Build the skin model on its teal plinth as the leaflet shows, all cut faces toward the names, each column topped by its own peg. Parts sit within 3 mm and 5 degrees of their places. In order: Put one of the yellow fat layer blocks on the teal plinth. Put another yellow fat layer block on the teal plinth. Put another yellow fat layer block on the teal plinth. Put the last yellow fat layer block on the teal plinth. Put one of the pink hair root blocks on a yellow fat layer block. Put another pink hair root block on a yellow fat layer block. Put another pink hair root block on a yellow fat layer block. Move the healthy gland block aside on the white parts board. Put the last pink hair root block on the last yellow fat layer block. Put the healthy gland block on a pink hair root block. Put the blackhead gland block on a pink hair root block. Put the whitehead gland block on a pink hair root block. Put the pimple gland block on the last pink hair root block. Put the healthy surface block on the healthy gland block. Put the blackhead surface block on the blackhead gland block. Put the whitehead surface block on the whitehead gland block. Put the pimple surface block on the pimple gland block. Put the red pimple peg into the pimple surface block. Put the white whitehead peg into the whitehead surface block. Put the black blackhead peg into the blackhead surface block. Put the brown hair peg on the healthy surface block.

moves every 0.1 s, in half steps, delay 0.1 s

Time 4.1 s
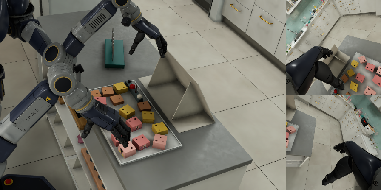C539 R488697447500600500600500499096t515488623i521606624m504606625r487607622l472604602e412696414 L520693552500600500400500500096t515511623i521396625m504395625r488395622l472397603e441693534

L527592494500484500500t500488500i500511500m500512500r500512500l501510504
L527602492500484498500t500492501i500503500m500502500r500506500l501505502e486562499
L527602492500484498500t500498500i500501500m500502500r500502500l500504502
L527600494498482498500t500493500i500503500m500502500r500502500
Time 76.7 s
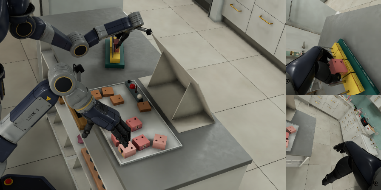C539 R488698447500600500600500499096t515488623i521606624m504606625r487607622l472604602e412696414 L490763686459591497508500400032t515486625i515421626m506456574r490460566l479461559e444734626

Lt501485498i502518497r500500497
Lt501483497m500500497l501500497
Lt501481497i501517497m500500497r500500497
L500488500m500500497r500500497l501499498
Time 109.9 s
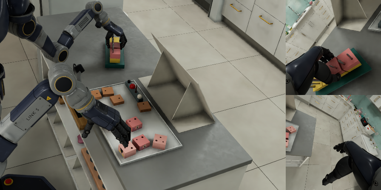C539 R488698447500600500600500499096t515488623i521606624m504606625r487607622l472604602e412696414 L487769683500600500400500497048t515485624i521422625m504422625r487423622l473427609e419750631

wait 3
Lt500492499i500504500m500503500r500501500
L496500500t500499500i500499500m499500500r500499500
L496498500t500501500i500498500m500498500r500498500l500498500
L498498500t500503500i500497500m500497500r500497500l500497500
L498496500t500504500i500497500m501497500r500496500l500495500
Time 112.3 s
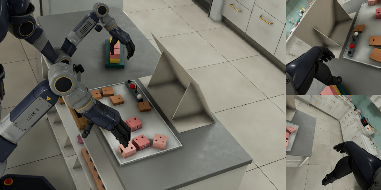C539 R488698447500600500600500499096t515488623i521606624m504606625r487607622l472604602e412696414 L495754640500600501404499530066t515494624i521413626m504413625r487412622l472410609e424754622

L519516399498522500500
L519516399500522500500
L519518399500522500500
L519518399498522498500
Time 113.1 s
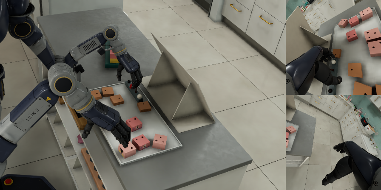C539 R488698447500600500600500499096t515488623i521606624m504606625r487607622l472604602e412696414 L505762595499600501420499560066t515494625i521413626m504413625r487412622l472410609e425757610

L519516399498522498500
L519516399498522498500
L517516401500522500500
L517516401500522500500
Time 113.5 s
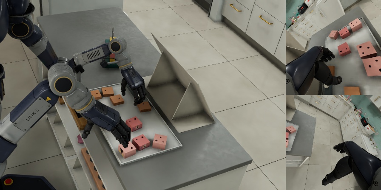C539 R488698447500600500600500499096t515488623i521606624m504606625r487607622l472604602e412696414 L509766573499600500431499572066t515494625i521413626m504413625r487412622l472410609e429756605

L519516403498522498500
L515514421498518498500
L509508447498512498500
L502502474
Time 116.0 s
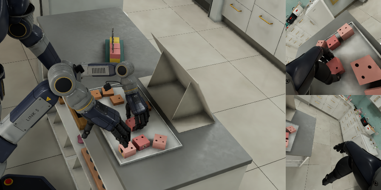C539 R488698447500600500600500499096t515488623i521606624m504606625r487607622l472604602e412696414 L513781552500600500444500583047t516485624i521423625m504423625r487423621l472427610e433755598

hold
L498486504t499484498i500508499r500502500
L497468506t500482497i500509499m501505499
L494454526500496500500t500481497i500510499
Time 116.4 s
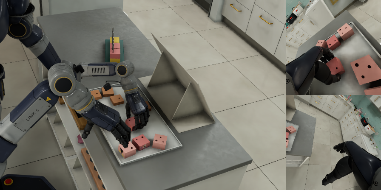C539 R488698447500600500600500499096t515488623i521606624m504606625r487607622l472604602e412696414 L513780552500600500444500583048t515485624i521423625m504423625r487423622l472427610e433755599

L486450561500488500500r501503499
L482454589498480500500t501482497m500505499
L479460600498478500500t501483497e481506532
L478462604500478500500
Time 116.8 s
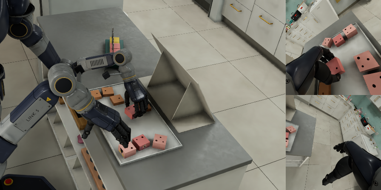C539 R488698447500600500600500499096t515488623i521606624m504606625r487607622l472604602e412696414 L511770563500600500437500578047t515485624i521423626m505423625r488423621l472427610e432755602

L478464604502478502500t500484498i499509499r500502500
L478464604502480502500
L478466604500480500500
L478468604500478500500t500485498i500508499
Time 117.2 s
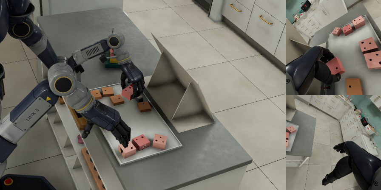C539 R488698447500600500600500499096t515488623i521606624m504606625r487607622l472604602e412696414 L507762585500600500425500566048t515485624i521423626m504423625r488423621l472427610e428756608

L478474606500478500500
L478476606500478500500t500486498m500504499
L478478606500478500500
L478478606502478502500
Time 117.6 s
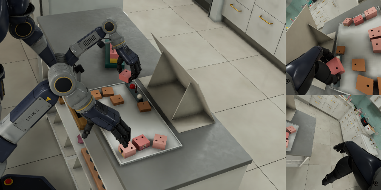C539 R488698447500600500600500499096t515488623i521606624m504606625r487607622l472604602e412696414 L503757605500600499416501555048t515485624i521423626m504423625r488423622l472427610e426756614

L478478606502480502500
L478478606500480500500
L478476606500478500500
L476478606500478500500
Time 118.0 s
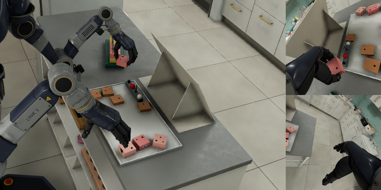C539 R488698447500600500600500499096t515488623i521606624m504606625r487607622l472604602e412696414 L499752628500600500409500541048t515485624i521423626m504423625r488423622l472427610e426753621

L478482606502478500500
L478486608502478500500
L478490608500478500500
L476494608500478500500
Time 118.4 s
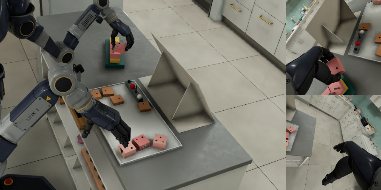C539 R488698447500600500600500499096t515488623i521606624m504606625r487607622l472604602e412696414 L494748655500600500403500523048t515485624i521423626m504423625r488423622l472427610e426748629

L476494606502478500500
L478494606502478498500
L478496606502480498500
L479500598502482500500
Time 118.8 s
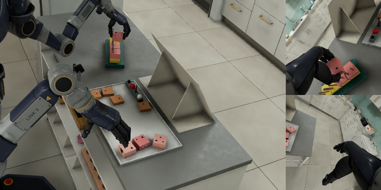C539 R488698447500600500600500499096t515488623i521606624m504606625r487607622l472604602e412696414 L490747678500600499400500507048t515485624i521423626m504423625r488423622l472427610e425742637

L480506583502482500500
L487510555500486500500
L494512526
L497510506
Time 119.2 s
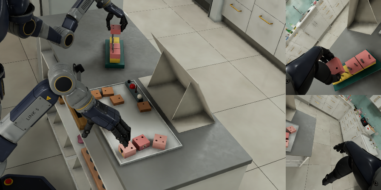C539 R488698448500600500600500499096t515488623i521606624m504606625r487607622l472604602e412696414 L486748695500600499400500495048t515485624i521423626m504423625r488423622l472427610e424736644

L498504498502500498500
hold
hold
hold
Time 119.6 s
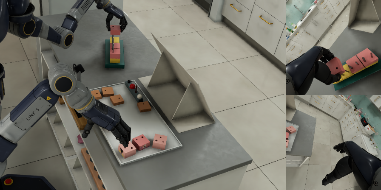C539 R488698447500600500600500499096t515488623i521606624m504606625r487607622l472604602e412696414 L486750697500600500400500494048t515485624i521423626m504423625r488423622l472427610e424736644

hold
hold
L498500496
hold
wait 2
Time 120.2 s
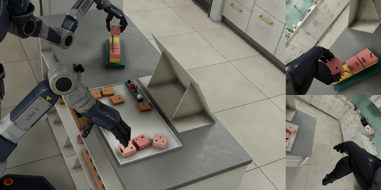C539 R488698447500600500600500499096t515488623i521606624m504606625r487607622l472604602e412696414 L486751697500600500400500494048t515485624i521423626m504423625r488423622l472427610e423737643

L498502500500502500500
L498508500498504502500
L498512500t501486499r499502500
L498516498
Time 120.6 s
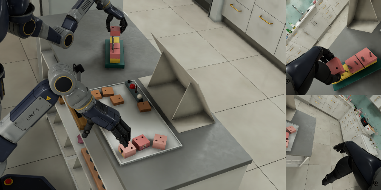C539 R488698447500600500600500499096t515488623i521606624m504606625r487607622l472604602e412696414 L486752697499600499400499495048t515485624i521423626m504423625r488423622l472427610e424737643

L498534498
L498550498
L498560500t501487498i500507499e485524487
L498558500e485520489
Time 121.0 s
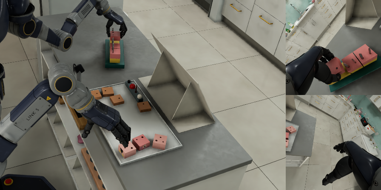C539 R488698447500600500600500499096t515488623i521606624m504606625r487607622l472604602e412696414 L486761697499600499400499495048t515485625i521423626m504423625r487423622l472427610e423739642

L496544500t501488498
L496526500t500487498
hold
Lt500485498i500509499
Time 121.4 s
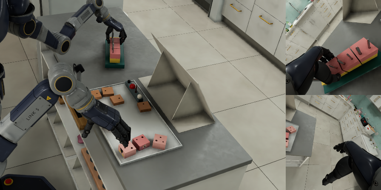C539 R488698447500600500600500499096t515488623i521606624m504606625r487607622l472604602e412696414 L486769697499600499400499496048t515485624i521423626m504423625r487423622l472427610e420743640

L498500500
hold
Lt500489499i500507499m500504500
L498498500t500496500i500502500m500501500r500501500
Lt500501500i500499500m500499500r500499500l500499500
L498496500t500502500i500498500m500498500r500498500l500497500
Lt500503500i500497500m500496500r500496500l500496500
L498496500t500504500i500496500m500496500r500495500l500495500
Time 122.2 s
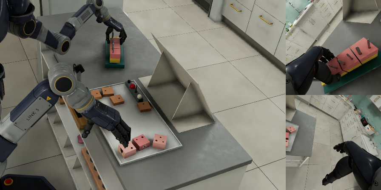C539 R488698447500600500600500499096t515488623i521606624m504606625r487607622l472604602e412696414 L486769697499600499400499495051t515487625i521421626m504421625r486422622l472426610e420743640

L498496498t500507500i500493500m500493500r500492500l500487500
L498494498t500505500r501494500l500488500
L498492500
L498472500
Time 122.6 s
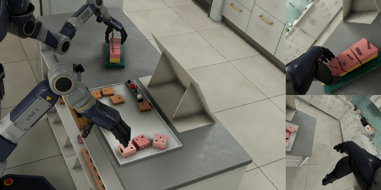C539 R488698447500600500600500499096t515488623i521606624m504606625r487607622l472604602e412696414 L486768697499600499400499495064t515493625i521414626m504414625r487414622l472412610e420743640

L498450496l501500500
L501426484
L507418467500502500500t500497500i500502500m500502500r500502500l500502500
L516444433500504500500t500492500i499503500l500502500
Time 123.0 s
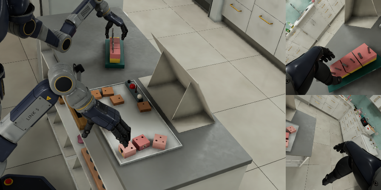C539 R488698448500600500600500499096t515488623i521606624m504606625r487607622l472604602e412696414 L486759696499600499400499495066t515494625i521414626m504413625r487413622l473411609e422740641

L525480404500504500500t500498500i500502500l500501500
L528498392500504500500t500492500i500504500m500503500
L528500392500504500500t500502500i500500499m500501500
L528502392498504500500i500499500
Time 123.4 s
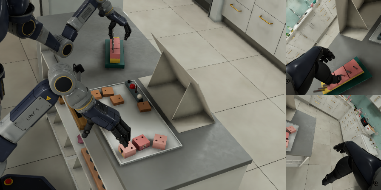C539 R488698447500600500600500499096t515488623i521606624m504606625r487607622l472604602e412696414 L491751677500600500400500498058t515489625i521417626m504416625r487415622l472413610e424745635

L528502392498506500500i500498500m500499500
L528504392
L526508394500504500500
L526510394500506500500
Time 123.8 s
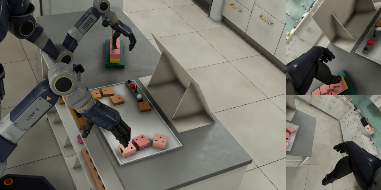C539 R488698447500600500600500499096t515488623i521606624m504606625r487607622l472604602e412696414 L498752654500600500400500501060t515490625i521416626m504416625r487415622l472413610e425751625

L528512394
L528512394498504500500
L528512394498504500500
L530512396500506498500
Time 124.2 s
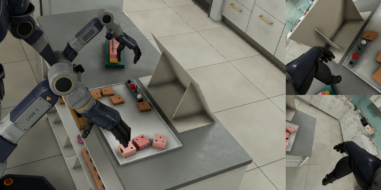C539 R488698447500600500600500499096t515488623i521606624m504606625r487607622l472604602e412696414 L504755630500600500400500504060t515491625i521416626m504416625r487415622l472413610e425755616

L532514396
L534512397500504500500
L536512397500504500500e518496480
L536512397500504500500
